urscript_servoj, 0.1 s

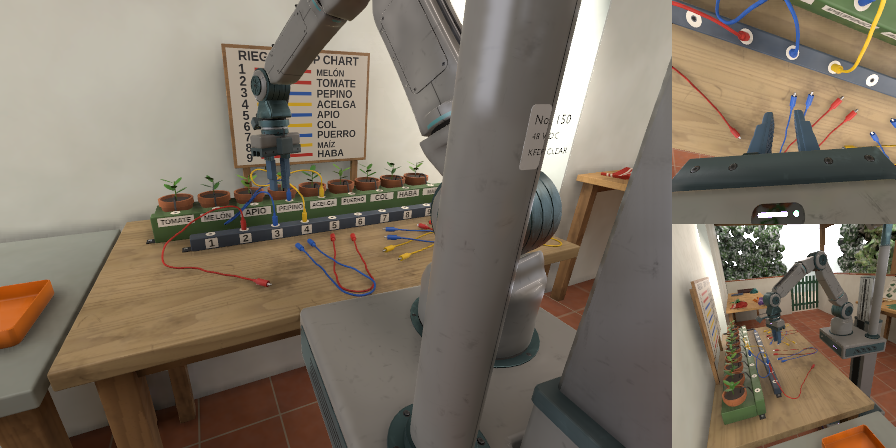R joints -14 29 8 94 -5 60 -2, 549 179 168, -5 -3 -100, 44 -90 0, 25. Torso joints 508. Base. Camera -228 299 367, 88 -30 -36, -32 -95 1
servoj([-0.2473, 0.5143, 0.1457, 1.6411, -0.0912, 1.0441, -0.0317])
rq_move(198)
set_torso([0.508])
set_base([0.000, 0.000, 0.0000])

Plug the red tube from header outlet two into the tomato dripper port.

servoj([-0.3607, 0.6427, 0.1827, 1.4993, -0.1384, 1.3144, -0.0430])
set_base([0.000, 0.000, -0.0001])
